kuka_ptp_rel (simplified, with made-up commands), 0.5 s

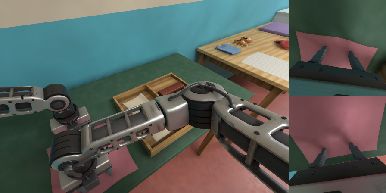R joints 73 -15 -103 92 -107 83 77, 235 148 18, 0 0 -100, 55 -83 0, 70. L joints 84 58 -108 113 77 -70 -88, 380 246 19, 0 0 -100, 55 -83 0, 70. Torso joints 422. Base. Camera 122 0 480, 72 0 -69, 1 -100 0

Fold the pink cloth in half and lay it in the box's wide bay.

R: PTP_REL {A1 -0.65, A2 -0.39, A3 -0.72, A4 -0.69, A5 -0.53, A6 -0.56, A7 0.00}
L: PTP_REL {A1 -0.86, A2 -0.23, A3 -0.34, A4 -0.35, A5 -0.83, A6 0.81, A7 0.22}
